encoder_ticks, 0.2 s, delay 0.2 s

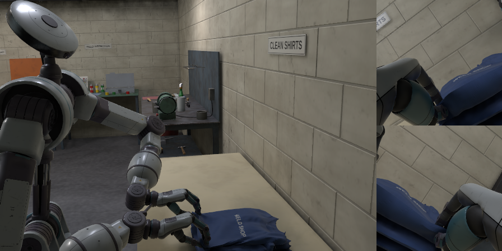R joints -6 38 -29 125 -45 -44 73, 521 -184 95, 66 0 -75, 75 0 66, 2, tips 18 50 151, 28 72 154, 6 72 155. L joints 69 32 -120 121 -30 -100 114, 528 22 99, 67 1 -74, -74 0 -67, 0, tips 26 -50 152, 25 -73 155, 5 -67 154. Torso joints 569. Base. Camera 348 -1332 774, 12 97 -22, 99 -13 -3
1980,2476,1718,3474,1532,1548,2877,2,18,50,151,28,72,154,6,72,155,2837,2408,682,3421,1704,912,3340,0,26,-50,152,25,-73,155,5,-67,154,569,0,0,2048

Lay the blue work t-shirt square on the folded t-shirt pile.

1978,2474,1720,3471,1527,1552,2883,0,26,78,138,29,50,145,7,60,149,2835,2409,683,3418,1702,914,3341,0,26,-80,138,29,-48,145,7,-58,149,569,0,0,2048
